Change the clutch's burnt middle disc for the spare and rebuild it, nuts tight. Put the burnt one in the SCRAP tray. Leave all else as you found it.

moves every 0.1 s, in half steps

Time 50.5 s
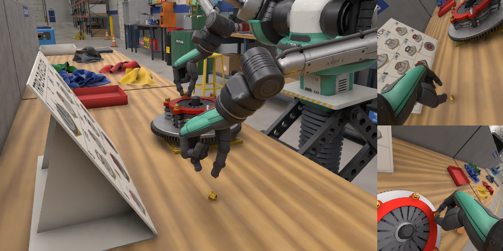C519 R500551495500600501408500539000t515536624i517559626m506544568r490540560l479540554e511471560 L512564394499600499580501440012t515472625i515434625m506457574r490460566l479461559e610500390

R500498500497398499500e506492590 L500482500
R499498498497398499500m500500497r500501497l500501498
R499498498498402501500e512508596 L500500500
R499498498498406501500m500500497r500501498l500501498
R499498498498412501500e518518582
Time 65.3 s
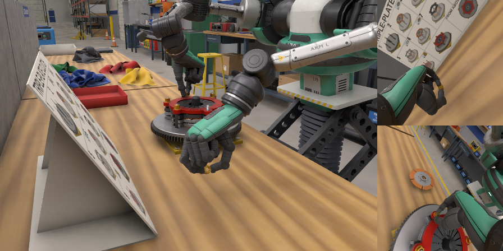C519 R500551495500600500553500585002t516536625i517558626m506545563r490543555l478542550e507489550 L512568390505596474598500519002t518466606i519443607m506455563r490457556l478458551e613494390

L498502505466542496500
L501504506465544499500
L501504506464544501500
L501504506466542505500e521520497
L503502505469540506500
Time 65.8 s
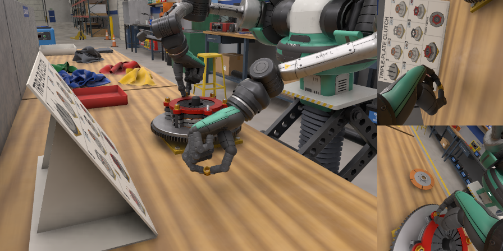C519 R500551495500600500553500585002t516536625i517558626m506545563r490543555l478542550e507489550 L511568390488583445598500480002t518466606i519443607m506455563r490457556l478458551e616496390

L504506503472536507500
L503510501475532509500
L503526501482524508500
L503540501489514506500
L501542502495508503500
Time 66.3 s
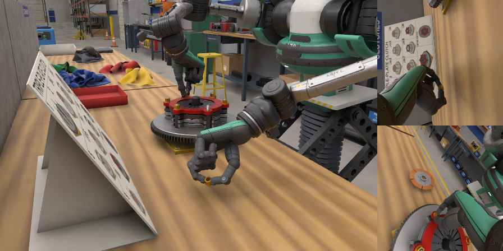C519 R500551495500600500553500585002t516536625i517558626m506545563r490543555l478542550e507489550 L511574390471571436591500459002t518466606i519443608m506455563r490457556l478458551e620500390

L501534502
L500520500
hold
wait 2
L500502500
L500506500
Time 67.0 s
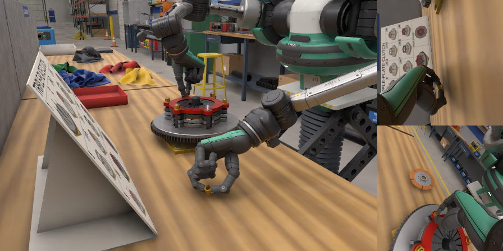C519 R500551495500600500553500585002t516536625i517558626m506545563r490543555l478542550e507489550 L511578390470571436591500458002t518466606i519443608m506455563r490457556l478458551e618502390

L500508500
L500506500
L500506500
L503508501
L500498500
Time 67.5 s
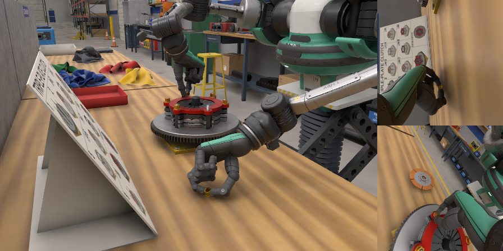C519 R500551495500600500553500585002t516536625i517558626m506545563r490543555l478542550e507489550 L511579391470571436591501458002t518466606i519443607m506455563r490457556l478458551e618503390

hold
hold
hold
hold
hold
Lt500496498i500504499
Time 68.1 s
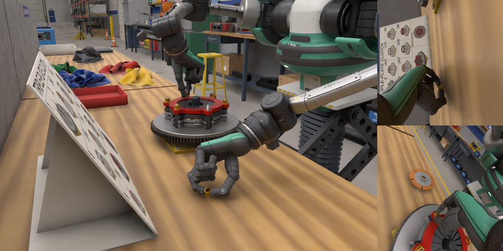C519 R500551495500600500553500585002t516536625i517558626m506545563r490543555l478542550e507489550 L510579391470571436591500458002t518466606i519443608m506455563r490457556l478458551e618503390

L502500499t500499500i500501500
Lt500501500i500499500
Lt500502500
Lt500502500i500498499
Lt500503500i500498499
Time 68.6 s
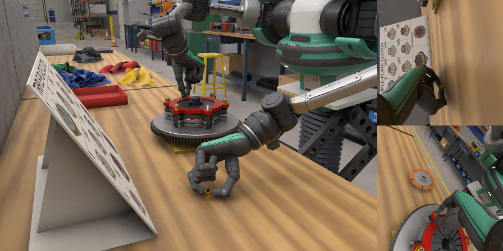C519 R500551495500600500553500585002t516536625i517558626m506545563r490543555l478542550e507489550 L511579390470571436591500458005t518468606i519441608m506455563r490457556l478458551e618503390

Lt500506501i499493500m500500502r500501501l500501501
Lt500507501i499492500m500501506r500501502l500501504
Lt499504500i499493500r500502506l500501503
Lm500500506r500501504l501501506
L501498502m500500506r500501507
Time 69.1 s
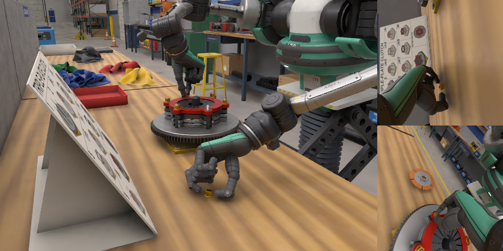C519 R500551495500600500553500585002t516536625i517558626m506545563r490543555l478542550e507489550 L511579390470571436591500458016t517475607i518432608m506456569r490459561l478460555e618503390

L504488511m500500505r500501505
L509476520r500501503l500500502
L513468527r500500502
L515466531m500500501r500500501
L511470528l500501501
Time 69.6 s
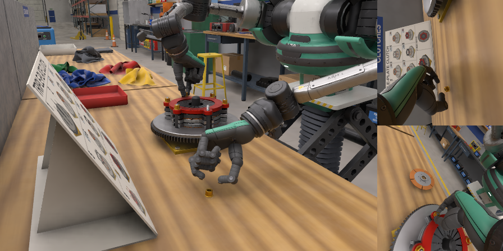C519 R500551495500600500553500585002t516536625i517558626m506545563r490543555l478542550e507489550 L513573396470571436591500458016t517474606i518431608m506456574r490460566l479460559e622502390

L509478520
Rt501515495i501486495 L506488511
L502496504
hold
hold
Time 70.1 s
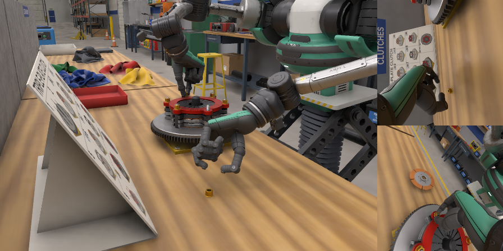C519 R500551495500600500553500585001t516536624i516558626m506545563r490543555l478542550e507489550 L514570399470571436591500458016t517474606i518431608m506456574r490460566l478461560e623501390

hold
Lt501503504i499496506
Lt501512514i497485515
Lt500525517i498472516
Lt500531512i499469509
Lt500526504
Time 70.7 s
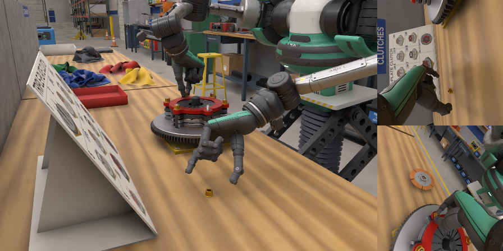C519 R500551495500600500553500585001t516536624i516558626m506545563r490543555l478542550e507489550 L514570399470571436591500458061t518503624i515398625m506456574r490460566l478461560e623501390

Lt498514499
hold
Lt498502499
hold
Rt500512496i502488496 L500498500t499495501i500502500
Rt500505498i501495498 L500476500t499487502i500507501
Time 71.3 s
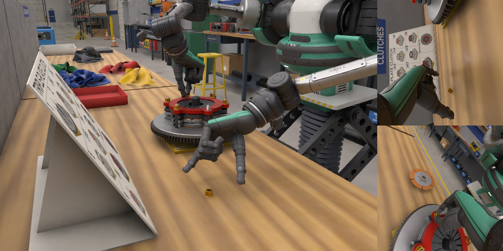C519 R500551495500600500553500585002t516536624i516558626m506545563r490543555l478542550e507489550 L514570399470571436591500458070t516511623i515397625m506456574r490460566l478461560e623501390

R500500500500502500500t500499500i500501500 L500446500t500483502i500512501
R500498500500512500500i500501500 L500418500t500486500
R500498500500524500500t500498500i499501500 L500402500t500489500
R500500500500554500500t500498500i499502500 L500398500502504499500t500489500i500506499
R498500501500586500500t500495500i499504500m500500501e493508536 L504402503505510497500t500487500i500509499
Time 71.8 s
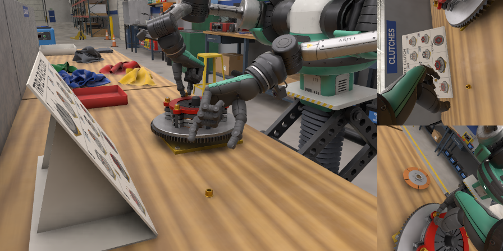C519 R500551494500600500569500572005t515533624i515561626m506545563r490543555l478542550e506490552 L515549399470571437590500457042t515490625i515411626m506456574r490460566l478461560e629498390

R496500502500602500500t500496500m500500502r500499502l500499501 L511432503509518495500t500489500i500510500
R498498501500606500500m500499507r500498506l501498505e494500567 L516470505514526492500t500491500i500511500
R500498500500608500500m500499504r501496506l501497505 L518492504516532491500t500492500i500512500
R498496501500610500500i500499500m500499507r500498506l501499506e502498590 L517496502515532490500t500492500i500512500
R499498503499608498500m500500505r500500504 L517498502514532488500t500498500i500506500
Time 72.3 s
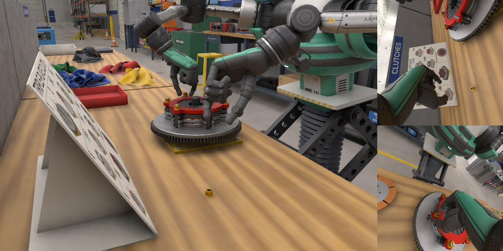C519 R499551494499600501599501484010t515530624i515565626m506544568r490540562l479539556e505491570 L518541400462580453577500437018t515475625i515429625m506456574r490460566l478461560e637498391

R498498501499608498500m500500505r500501503l500501503e516488596 L515498503514532488500t500496499i500505499m500500499r500500499l501500499
R498498501497606499500r500500502l500500502 L516498505512532489500t500498500i500503500m499500500r499500500l501500500
R501498502498604501500m500500502r500500502e529476587 L516498505511534487500t500498500i500503500m499500500r499500500
R501498502498602501500 L516500505512534484500t500495499i500506499m500500499r500500499l500499499
R500498500500600500500r500500501 L516498505509532484500t500498500i500503500m500500501r501500500l500499500
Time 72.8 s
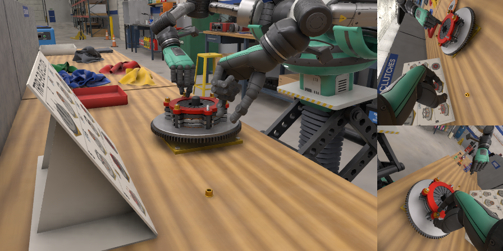C519 R499551495500600501543501410010t515529624i515564626m507544574r490541566l478539559e511486592 L523541403461589475554500416011t515472624i515434625m506457574r490460566l479461560e636497391

R502498499500590500500e528454535 L514500504507530484500t500497499i500503499m501500500
R502498499498578501500e527440515 L512500505507526487500t500502501i500499501m500500501r500500501l500500501e475484496
R502498499498570501500 L512500505507524487500t500498500i500502500
R503498501500566500500e514460497 L511498503504524486500t500494499i500506499m500500498r499500498l500500498
R503500501500564500500e502496499 L511500503504524486500t500501500i499500500m500499500r499500500l500501500
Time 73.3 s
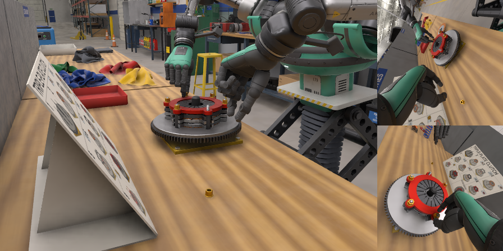C519 R500551495500600501473501404010t515529624i515563626m507544574r490540566l478539559e517473596 L527541404468594489532500405006t515468624i516438625m506457574r490460566l478461559e629494390

R501500502500570500500e492520498 L510500506504524486500t500502500m500500501r500500501
R500500500500582500500 L511498508503528485500t500504501r500500501
R500500500501592502500 L513500507502532483500i500498500l501500500
R501498497503598501500 L515498506501532481500
R501500497502602499500 L515500506501532481500
